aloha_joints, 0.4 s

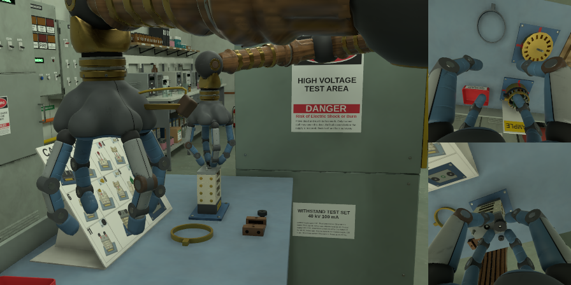R joints 39 86 -97 93 86 -83 -165, 730 -179 995, 0 0 -100, -77 -64 0, 37, tips 0 -29 179, 28 0 178, 0 28 179, -29 0 179. L joints 87 84 -86 113 86 -96 4, 539 541 1079, 0 0 -100, -93 37 0, 99, tips 0 59 179, 60 0 179, 0 -59 179, -59 0 179. Torso joints 389. Camera 154 1022 1274, 42 -89 -17, -91 -42 -2
[1.514, 1.473, -1.502, 1.976, 1.506, -1.670, 0.071, 0.51, 0.000, 0.059, 0.179, 0.060, 0.000, 0.179, 0.000, -0.059, 0.179, -0.059, 0.000, 0.179, 0.679, 1.502, -1.688, 1.618, 1.494, -1.455, -2.884, 0.19, 0.000, -0.029, 0.179, 0.028, 0.000, 0.178, 0.000, 0.028, 0.179, -0.029, 0.000, 0.179, 0.389]

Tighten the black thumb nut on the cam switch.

[1.514, 1.473, -1.502, 1.976, 1.506, -1.670, 0.071, 0.51, 0.000, 0.059, 0.179, 0.060, 0.000, 0.179, 0.000, -0.060, 0.179, -0.060, 0.000, 0.179, 0.677, 1.501, -1.686, 1.617, 1.494, -1.458, -2.858, 0.14, 0.000, -0.024, 0.179, 0.024, 0.000, 0.179, 0.000, 0.023, 0.179, -0.023, 0.000, 0.179, 0.389]
